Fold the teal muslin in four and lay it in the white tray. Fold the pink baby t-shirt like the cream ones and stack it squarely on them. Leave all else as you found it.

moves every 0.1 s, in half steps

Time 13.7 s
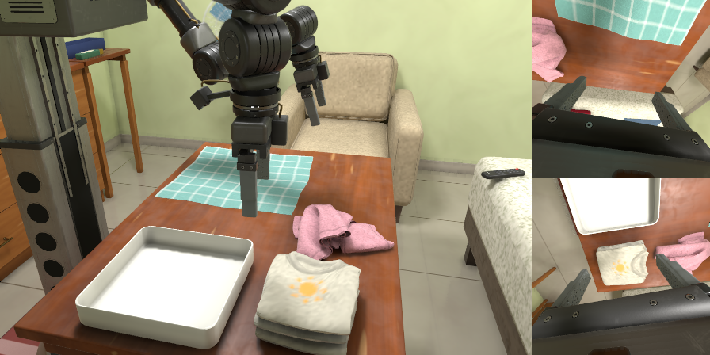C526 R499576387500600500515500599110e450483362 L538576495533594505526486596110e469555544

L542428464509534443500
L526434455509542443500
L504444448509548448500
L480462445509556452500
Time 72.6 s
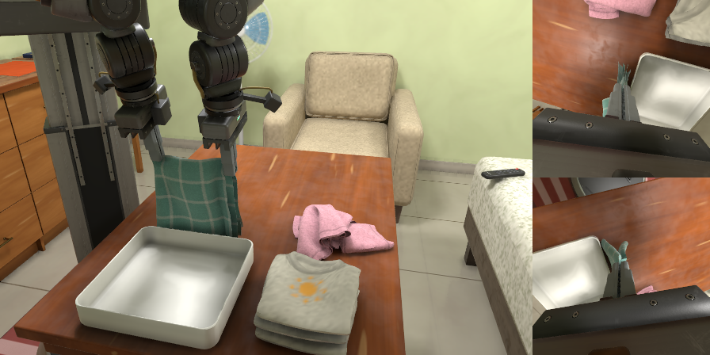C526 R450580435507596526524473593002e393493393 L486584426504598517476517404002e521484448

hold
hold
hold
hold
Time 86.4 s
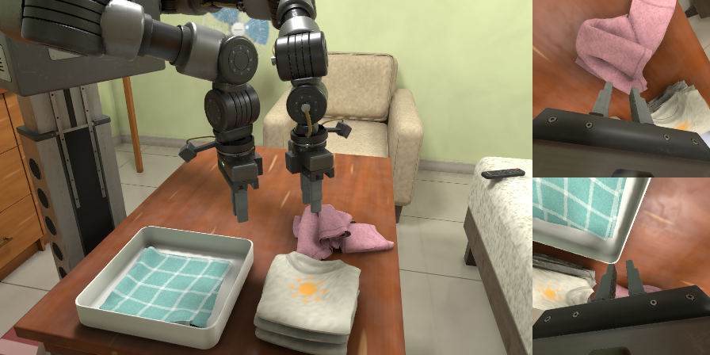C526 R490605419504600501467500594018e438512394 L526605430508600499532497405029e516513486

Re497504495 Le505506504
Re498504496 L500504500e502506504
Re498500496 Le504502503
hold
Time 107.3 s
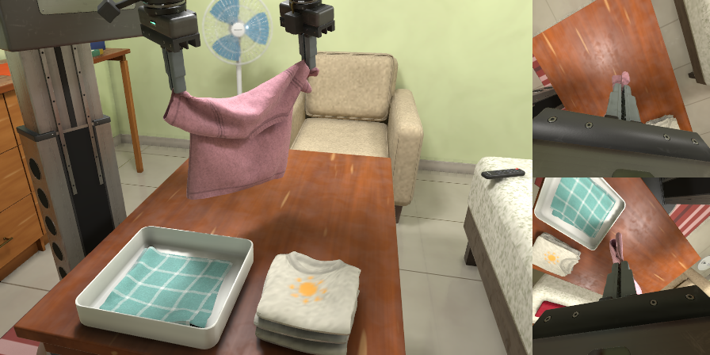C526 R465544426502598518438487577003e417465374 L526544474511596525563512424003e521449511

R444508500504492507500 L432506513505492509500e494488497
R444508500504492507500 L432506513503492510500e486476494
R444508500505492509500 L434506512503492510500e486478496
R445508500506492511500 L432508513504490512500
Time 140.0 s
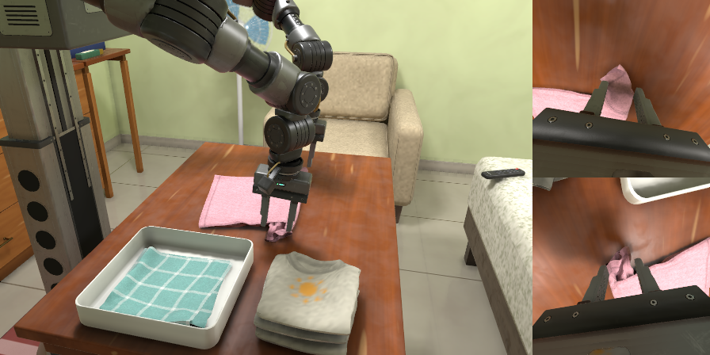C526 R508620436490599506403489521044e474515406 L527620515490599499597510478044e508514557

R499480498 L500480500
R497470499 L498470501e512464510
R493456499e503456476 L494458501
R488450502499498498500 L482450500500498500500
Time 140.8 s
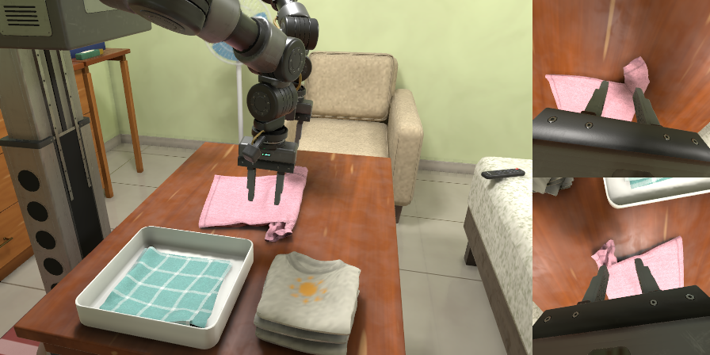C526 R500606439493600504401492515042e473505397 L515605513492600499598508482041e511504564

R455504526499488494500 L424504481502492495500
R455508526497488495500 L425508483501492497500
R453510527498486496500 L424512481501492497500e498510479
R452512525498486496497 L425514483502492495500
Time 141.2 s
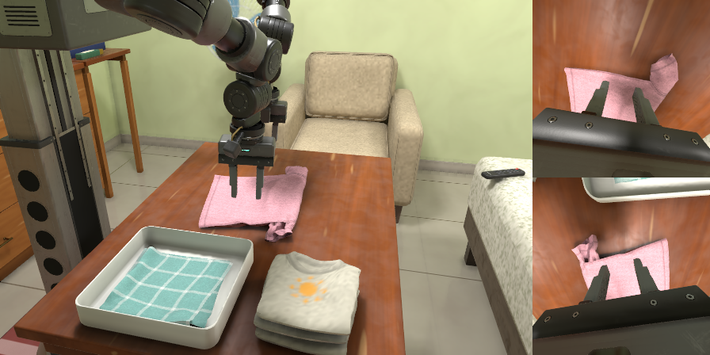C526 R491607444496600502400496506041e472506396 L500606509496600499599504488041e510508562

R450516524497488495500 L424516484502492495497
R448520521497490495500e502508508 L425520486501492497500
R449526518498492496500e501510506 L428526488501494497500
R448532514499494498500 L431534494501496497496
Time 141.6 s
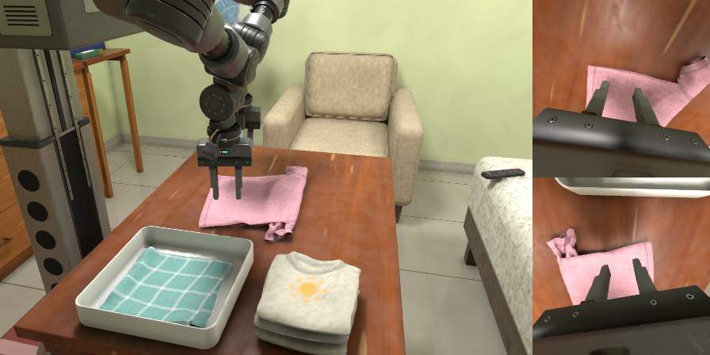C526 R482610448500600500400500499038e472509398 L486609507499600500600501493041e508514555

R450540508 L439538496
R454542502500498500500 L449540498500498500500
R463536499 L462538500
R472528499 L471530502
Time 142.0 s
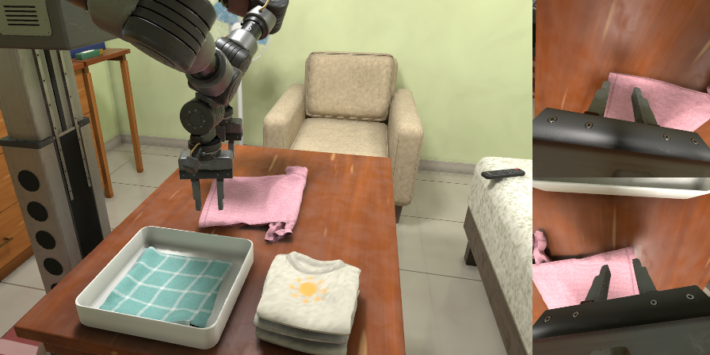C526 R470618450500600500400500497038e470517398 L473618506500600500600500495037e504523550

R486518499 L485516501
hold
R500502500
hold
R500502500 L502504499
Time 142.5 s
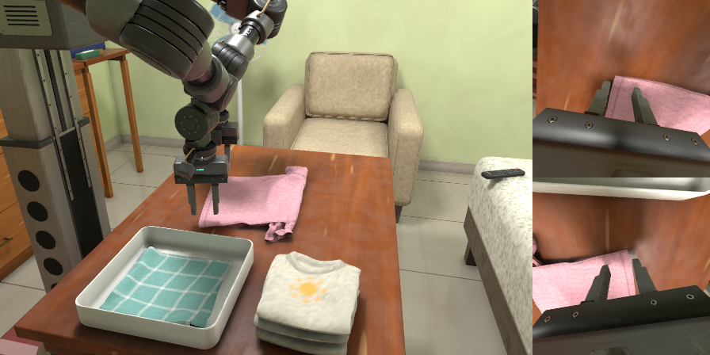C526 R468620450500600500400500497038e469519398 L471620506500600500600500495037e503524550

R500506500 L502506499
R500510500 L500510500
R500516500 L500516500
R500520500 L500522500
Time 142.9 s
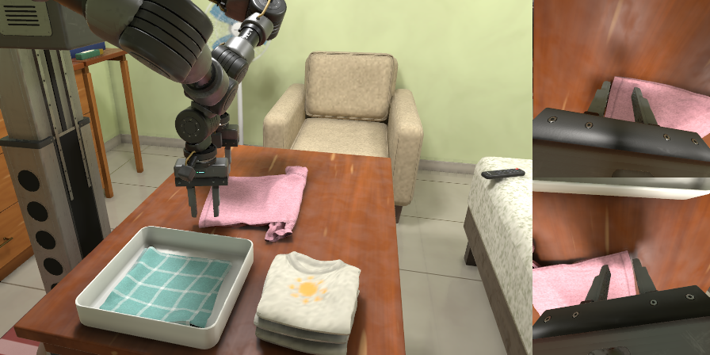C526 R468622450500600500400500497038e469520398 L471621506500600500600500495037e503526550

R497522499 L500524500e498502496
R497520499 L500522500
R500516500 L501518497
R500512500 L501514497
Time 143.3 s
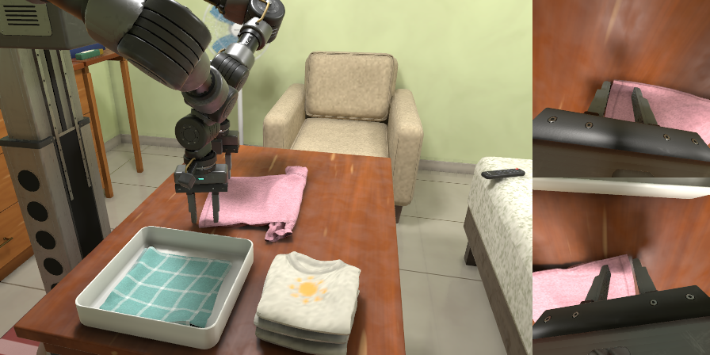C526 R468625449500600500400500497038e468523398 L471626506500600500600500495037e502528550

R500508500 L500508500
hold
hold
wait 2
R500506500 L500506500
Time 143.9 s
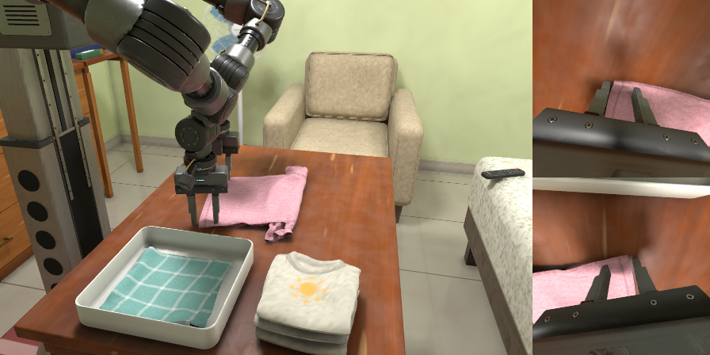C526 R468626449500600500400500497038e468523398 L471626506500600500600500495037e502528550

L500508500
R500508500 L500508500
R500508500 L500506500
R500508500 L500506500
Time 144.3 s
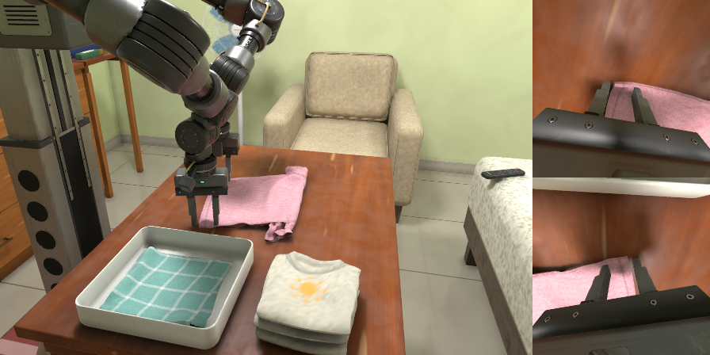C526 R468627449500600500400500497038e467524399 L471627506500600500600500495037e501529550

R500506500 L500508500
R500508500
hold
hold
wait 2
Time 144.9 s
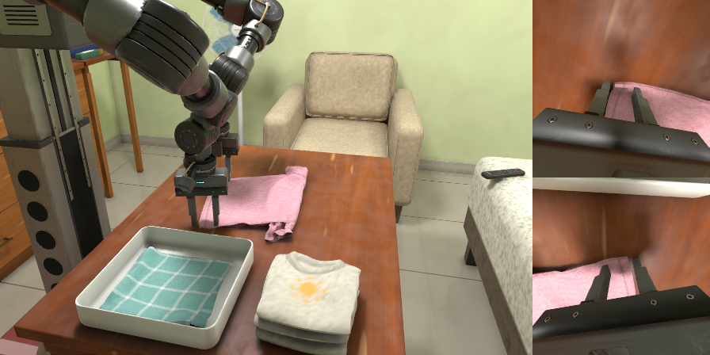C526 R468627449501600500400501497038e467524399 L471627506500600500600500495037e501529550

R500506500501500502493 L500506500500502500494
R503506501 L503506501
R504506500500500500488 L504506500501500502490
R504506500 L504506500
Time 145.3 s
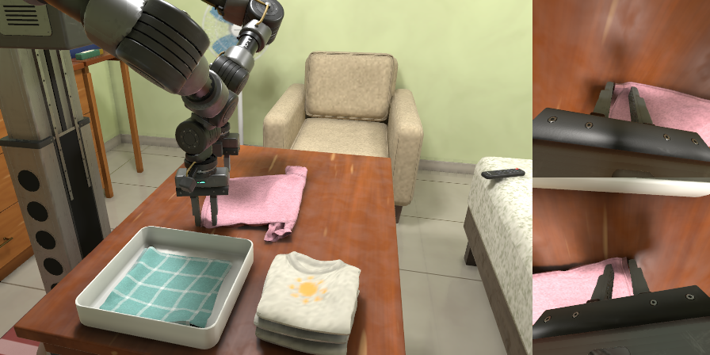C526 R469627449501600500400501497026e467524398 L471627506501600500600499495027e501529550

R503508501501500502494 L504508500498500501493
R504508500 L506508499
R504506500501500502495 L504506500501500502495
R507506501 L506506499
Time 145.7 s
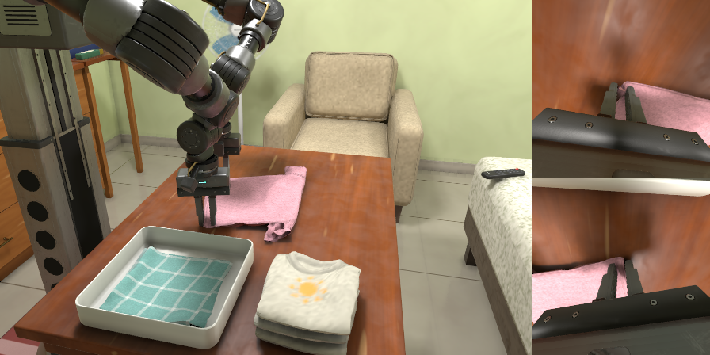C526 R469627450501600500400501496015e467524398 L472627506501600500600499495015e502529550

R504508500500500500493 L504508500501500502493
R506508499500500500493 L505508502500500500493
R504506500 L505506502
R504508500498500501495 L505506502500500500495
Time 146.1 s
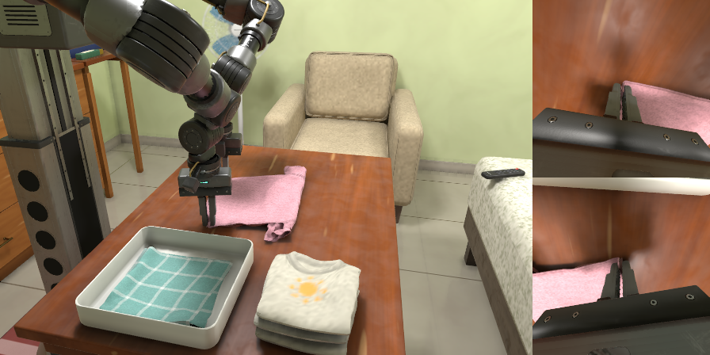C526 R470627450501600500400501496006e467524399 L473627506500600500600500494006e502528550

R506508499 L507508501
R506506499 L506508499
hold
R504508500 L504508500
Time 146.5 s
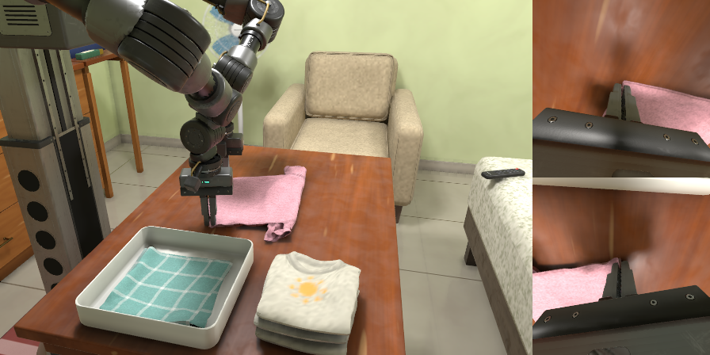C526 R471627450501600500400501496003e468524399 L474627506500600500600500494003e502528551

hold
L504506500
hold
hold
L502508499
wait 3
R504496500502502499500 L506498499
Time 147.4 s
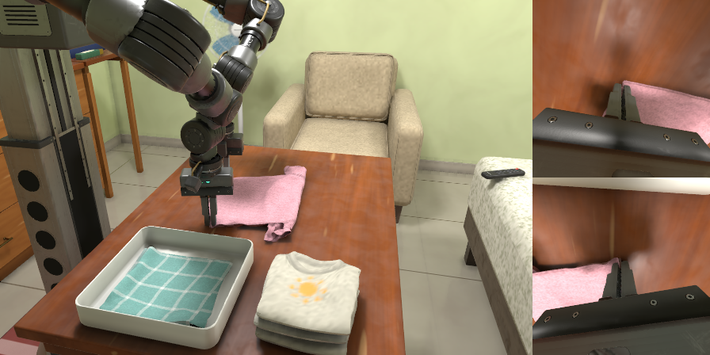C526 R471627450501600500400501496003e468524399 L474627506500600500600500495003e502528551

R507484501501506497500 L509486500499500498500
R509472500501510497500 L513472500500502496500
R507462501501510497500 L513460500
R511454499500510496500 L518454500500504496500
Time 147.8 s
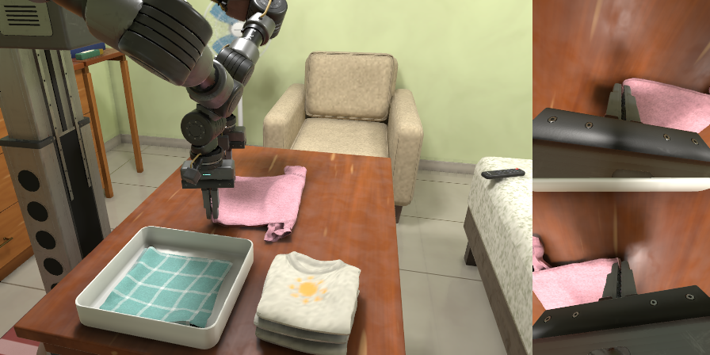C526 R473621450503600501400503502003e468520397 L476621506502600500600498494003e504524551

R517450498500510496500 L524452499500504496500
R522452499500510496500 L529452498500504496500
R525454500498508496500 L533454498
R527454499499506498500 L536454499501504497500
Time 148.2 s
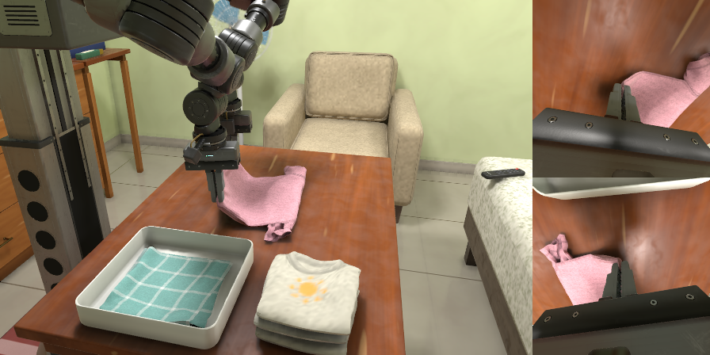C526 R477611449506600500401506509003e470513396 L482611505505600499599495491003e507515552

R527454499499504498500e513450500 L534456500498504496500e515442503
R529456498499504498500e512450501 L533456498498504496500e514444506
R529458498499504498500e511454503 L535456497
R531458499501504497500e508452498 L537458496502504499500
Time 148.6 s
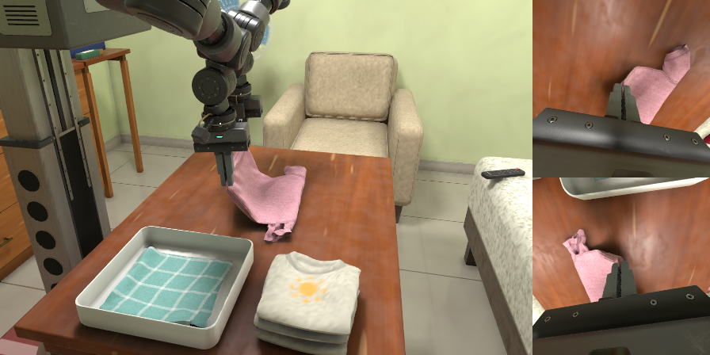C526 R483601449507600499401507512003e473504396 L489601505507600499599493489003e510506554

R531456499501504497500e506454499 L539458497501504497500
R530458497499504498500 L538458498
R532458497499504498500 L538458498499502498500
R531458499 L538458498500504500500
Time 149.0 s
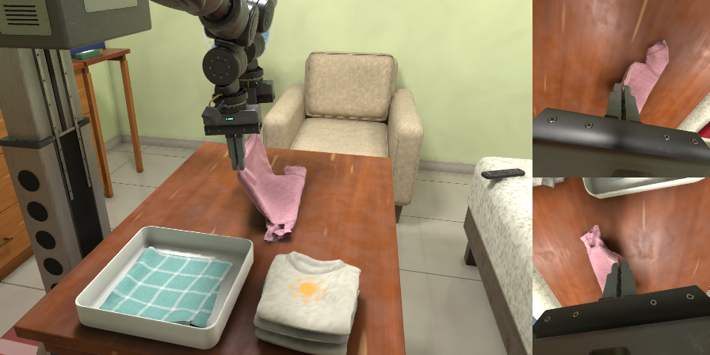C526 R489591449509600499401509514003e474496396 L497591505509600499599491486003e511497556

R531456499500502500500 L538458496500504500500
R532458497500504500500 L538458496
R534458496 L538458496500502500500
R533458498500504500500 L537458496500504500500e500442504
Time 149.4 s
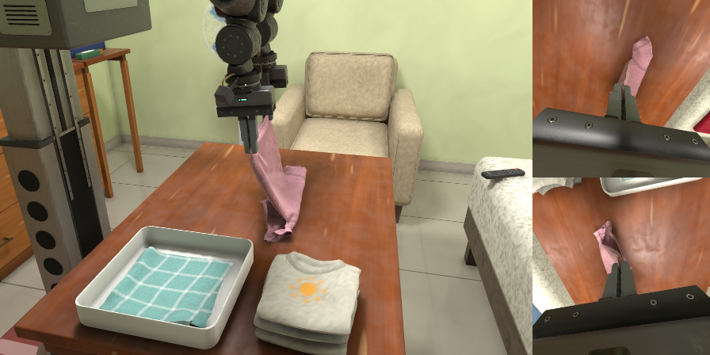C526 R496581448509600499402509516003e474489396 L506582504508600498598491484003e512489558

R533458498 L538458498e498434501
R532458497501502502500e502446508 L538458496500502500500e496440502
R532460497501502502500e501438511 L538458496501502502500
R534458496501504502500e500444513 L538458496501504502500
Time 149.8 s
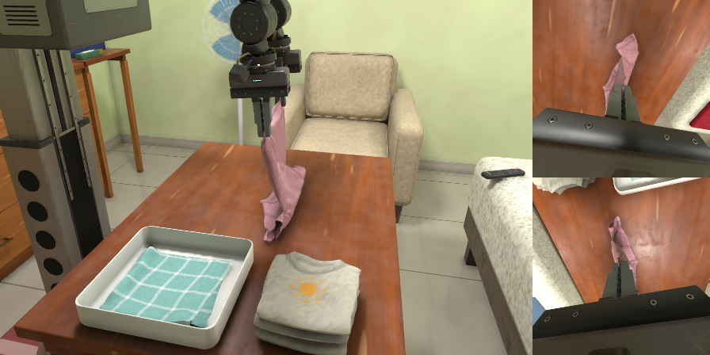C526 R503572448508600499402508518003e475480398 L513573503508600499598492482003e511479558

R534458496 L538458496
R532458497499502503500 L537460496499502503500
R532458497499502503500e499454516 L537458496
R533458498502502504500e498444522 L537458496502502504500
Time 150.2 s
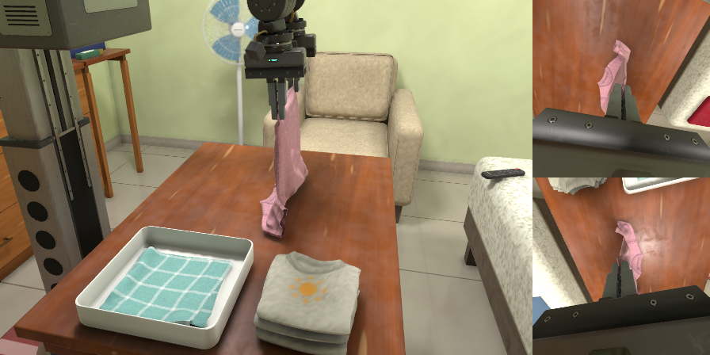C526 R510563447506600499402506520003e475472401 L522563502506600498598494481003e511473559

R530456497502502504500 L537456496502502504500e489450488
R530456497500502504500 L534456496500502504500e487446484
R529456496500502504500 L533456494500502504500e487452484
R528460497500502504500 L529462496502502504500
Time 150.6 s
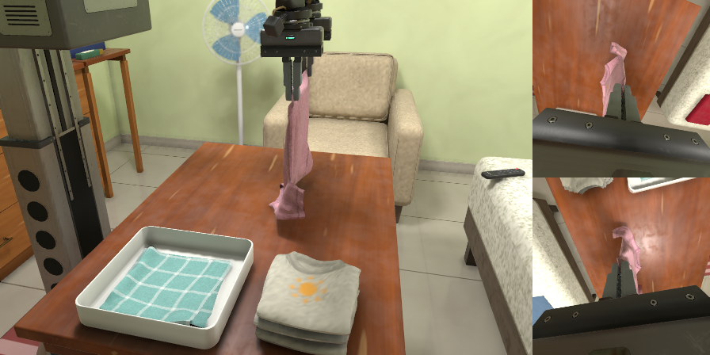C526 R517553446503600500402503521003e475464405 L529554501503600499598497479003e508464556

R525464496500502504500 L528464497502502504500
R521472498502502504500 L522470499502502504500
R515480499502502504500e498474517 L518478500
R506490499 L508490498499500503500
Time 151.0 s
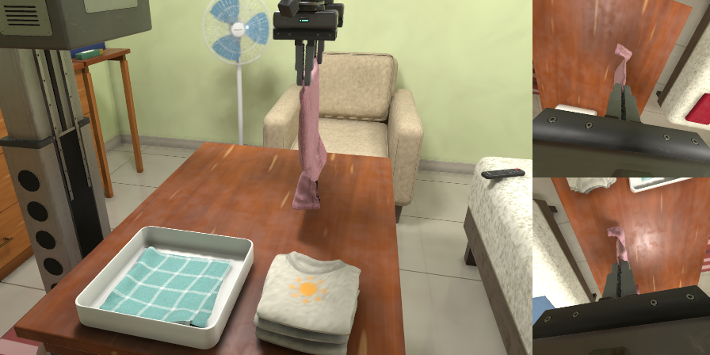C526 R521547446500600501402500522003e475460409 L534547501500600500598500478003e507460553

hold
hold
L500502500
hold
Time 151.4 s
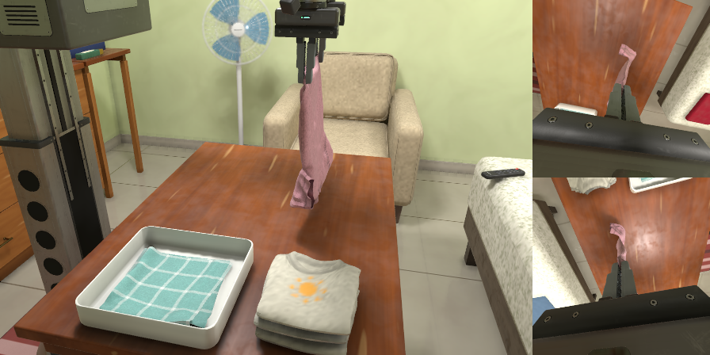C526 R522546446500600501402500522003e475459409 L534546501499600499598501478003e507460553

hold
hold
hold
hold
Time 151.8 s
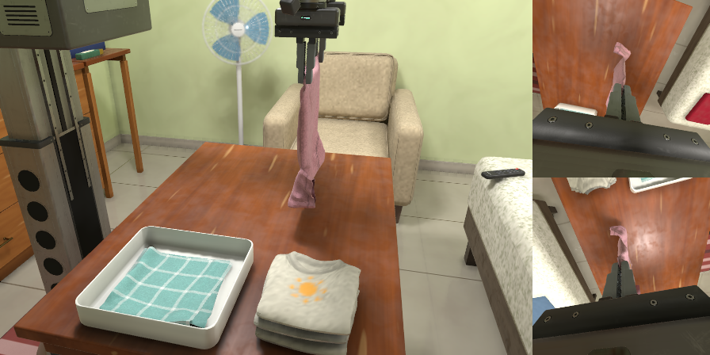C526 R522546446500600501402500522003e475459409 L534546501499600499598500479003e507460553

hold
hold
hold
hold
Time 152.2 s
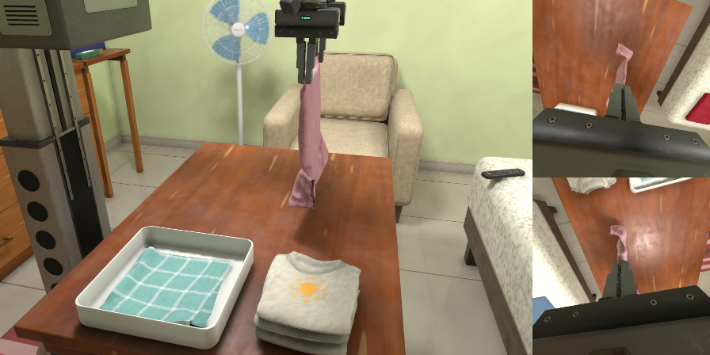C526 R522546446500600501402500522003e475459409 L534546501499600499598500479003e507460553

hold
hold
hold
hold
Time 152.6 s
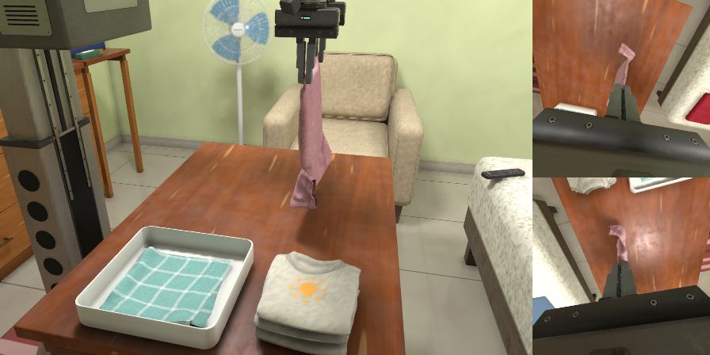C526 R522546446500600501402500522003e475459409 L534546501499600499598500479003e507460553

hold
hold
hold
hold
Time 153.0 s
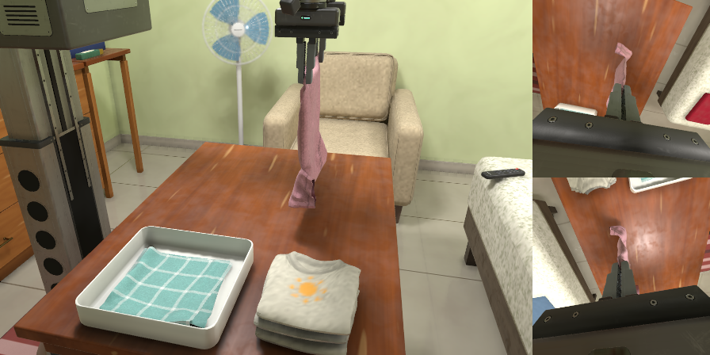C526 R522546446500600501402500522003e475459409 L534546501499600499598500479003e507460553

hold
hold
hold
hold
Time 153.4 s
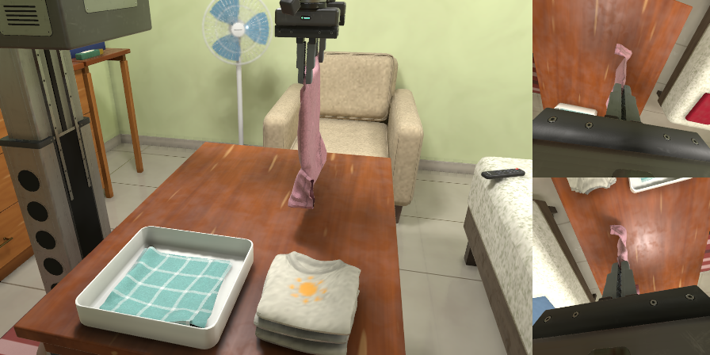C526 R522546446500600501402500522003e475459409 L534546501499600499598500479003e507460553

hold
hold
hold
hold
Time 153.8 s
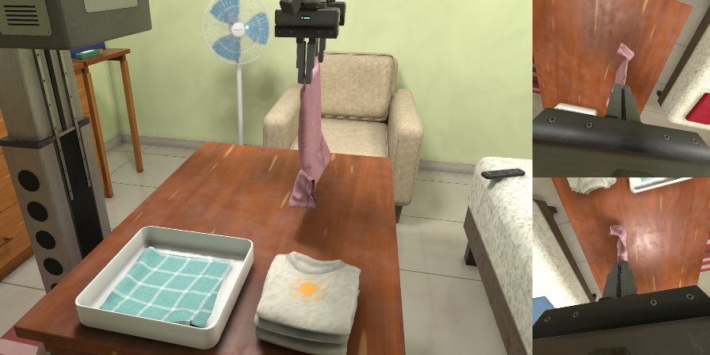C526 R522546446500600501402500522003e475459409 L534546501499600499598500479003e507460553

hold
hold
R508504502 L508504502
R518508504 L516508505502502499500
R526512507 L525512505
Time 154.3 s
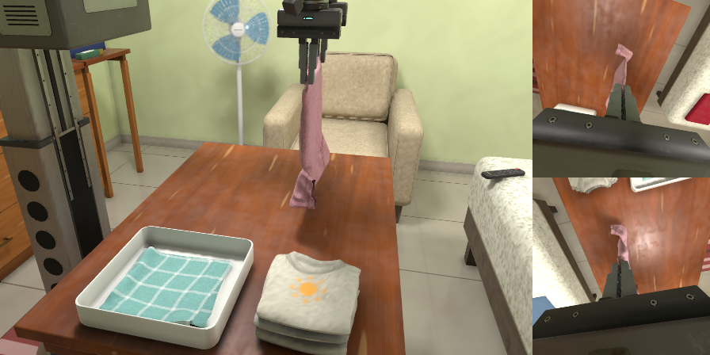C526 R523546446500600501402500522003e476460411 L535546501499600500598500479003e507460553

R530516509 L530516505
R524528507497500499500 L524526507
R513538507 L513536507
R492536506498500496500 L494536506500500496500
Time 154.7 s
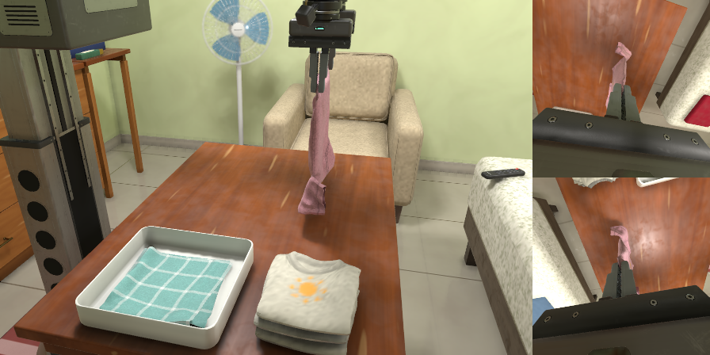C526 R528552448500600500402500522003e478464417 L541552502500600500597500478003e508464551

R475532504500500496500 L473532505499500494500
R463528504499500494500 L462526504499500494500
R459524504499500494500 L457524505499500494500
R457524505499500494500 L458526506497500495500
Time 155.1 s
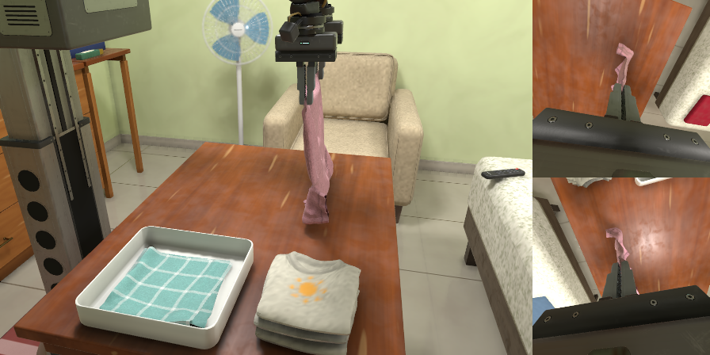C526 R522558448504600499402504522003e477467411 L534557503505600500597496478003e509467556

R460526505499500494500 L462528504497500495500
R462530504500500496500 L464528505499500494500e500500513
R463530504500500496500e494500485 L462530504
R463530504499500494500e495500487 L462530504500502496500
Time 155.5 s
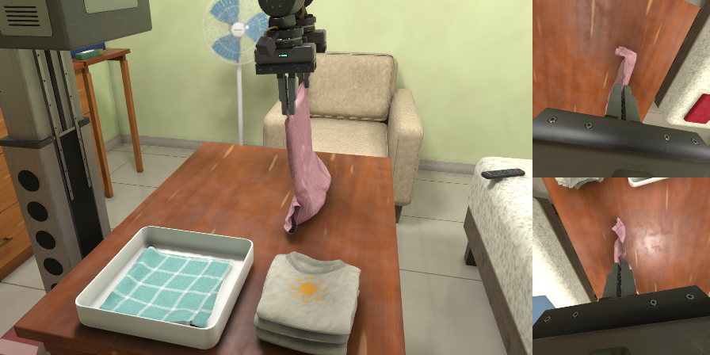C526 R514563449508600498403508521003e476469406 L526563504508600499597491478003e510469559

R461530503499500494500 L462530504499502494500
R462532504500500496500 L464532505497500495500
R464532505498500496500 L464534505498500496500
R466534504498500496500 L466534504500500496500
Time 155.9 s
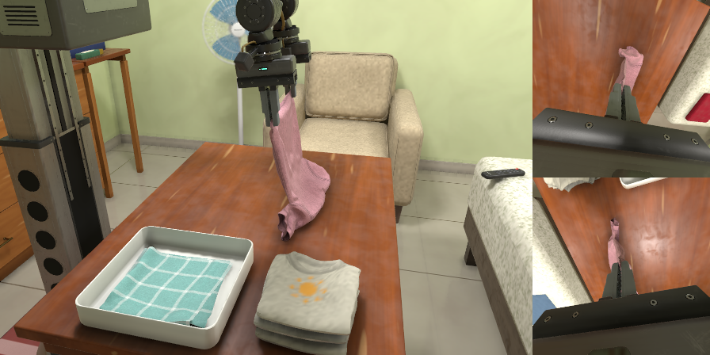C526 R506569450512599497403512521003e476473403 L518569505512599497597487478003e511473561

R468534503499500494500 L466534504500500496500
R465534503 L466532504499500494500
R465534503500500496500 L463534504
R466534504498500496500 L464534505498500496500
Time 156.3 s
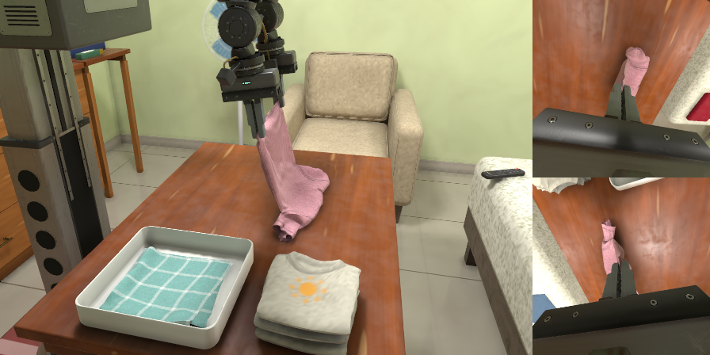C526 R499576451516599497404516521003e476478402 L511576506516599497596484478003e511478559

R466534504498502496500 L467534506498500496500
R467536506498500496500 L467536506500500496500
R467536506500500496500 L469536505500500496500
R467536506500500496500 L466536504500502496500
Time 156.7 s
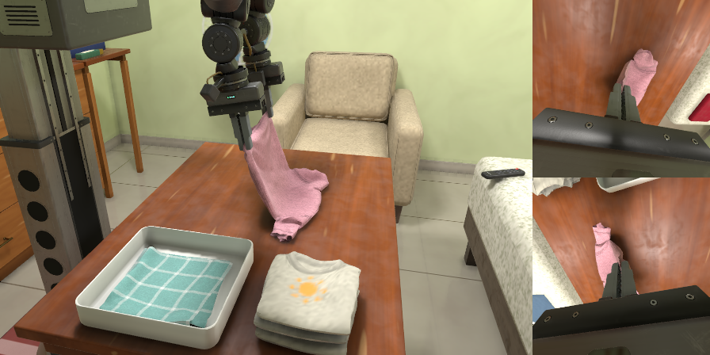C526 R492583452518598496404519521003e477484404 L504583507519598496596481478003e512484557

R466536504500500496500e508516516 L467536506498500496500e501516484
R467536506498500496500e509518518 L467538506498500496500
R467536506498500496500e505522518 L469536505498500496500
R469536505500500496500 L467536506500500496500
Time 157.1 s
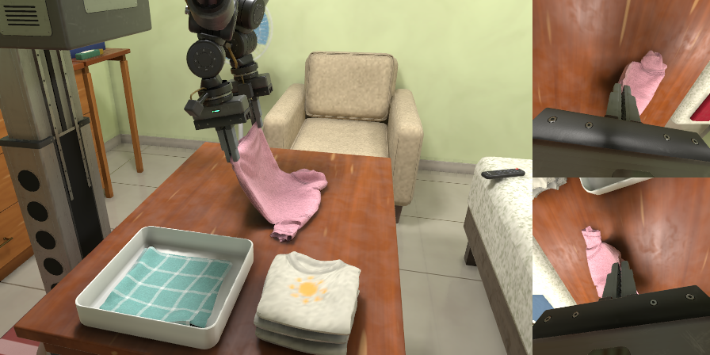C526 R485590453521598495405522521003e479490407 L497591508521598495595478479003e511490553

R469536505500500496500 L470536507
R469538505 L467538506501502497500
R469536505498500496500 L467536506498500496500
R467538506 L468536508498500496500
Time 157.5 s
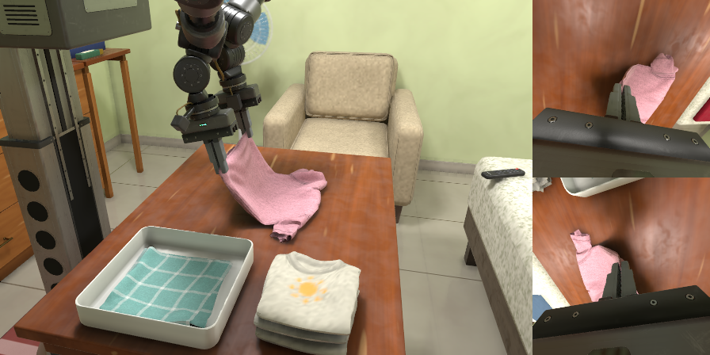C526 R478598454523597495405524521003e479498410 L490598510524597495595476479003e510498549

R468538508500500496500 L468538508
R469536505 L469538505501500497500
R466536504499500498500 L469538505500500496500
R467538506499500498500 L469536505
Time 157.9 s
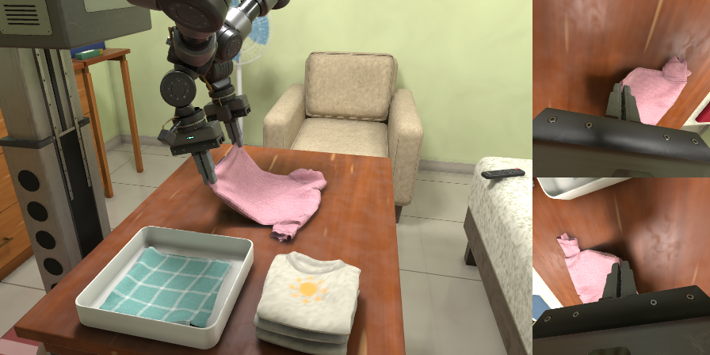C526 R471605456525597494406526521003e479506414 L484605511526596495594474479003e508507545

R469538505498500496500 L468536508499500498500
R468538508 L468538508499500498500
R468536508e499530528 L468538508500500496500
R469536505501500497500e497528529 L468536508
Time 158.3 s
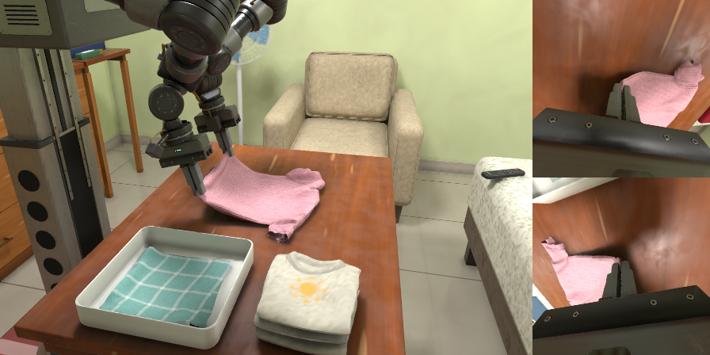C526 R465612457527596494406527520003e478515419 L478612513527596494594473479003e505515542

R469538505e493532526 L467536506
R467538506 L470536507
R470536507499500498500 L470538507499500498500
R472534506 L470536507e483528480
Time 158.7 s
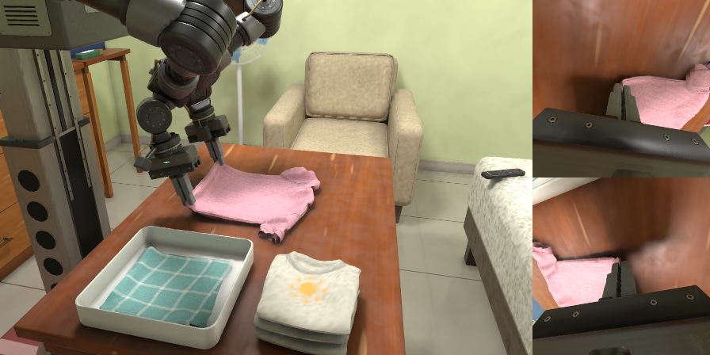C526 R458620458528596494406529520003e476523423 L470620514528596494593471479003e501524539

R473530505 L472530506
R478526505 L480524504
R484520504 L486520503
R492512502 L492512502
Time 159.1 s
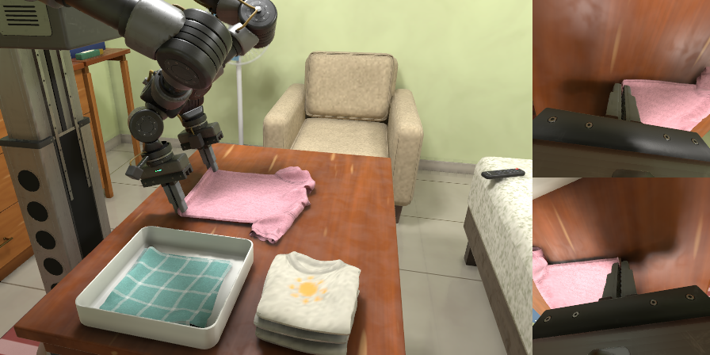C526 R453625459528596494407529520003e473529426 L465625515529596494593471479003e498529536

hold
hold
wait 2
R500502500500500500517 L501502502500500500517
hold
